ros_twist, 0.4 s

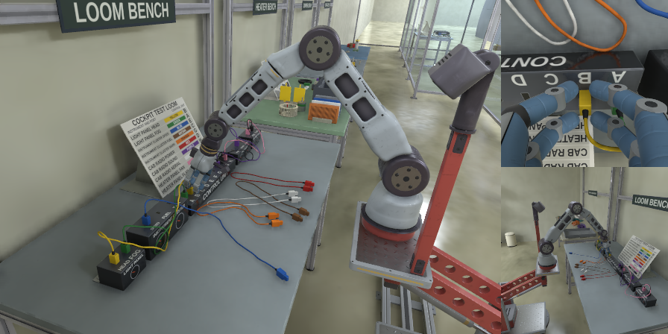R 927 66 81, 35 0 -94, 1 100 0, 10, tips 18 -13 146, 18 13 146, -18 14 147, -18 -14 146. Base. Camera 420 1015 679, 28 -86 -44, -94 -33 4

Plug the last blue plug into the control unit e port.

twist: {linear: {x: -0.024, y: 0.001, z: 0.039}, angular: {x: 0.00, y: 0.00, z: 0.00}}
gripper: {position: 0.012}
thumb: {thumb_x: 0.000, thumb_y: 0.000, thumb_z: 0.000}
index: {index_x: 0.000, index_y: 0.000, index_z: 0.000}
middle: {middle_x: 0.000, middle_y: -0.004, middle_z: 0.000}
ring: {ring_x: 0.000, ring_y: 0.005, ring_z: 0.000}
cmd_vel: {linear: {x: 0.000, y: 0.000}, angular: {z: 0.000}}
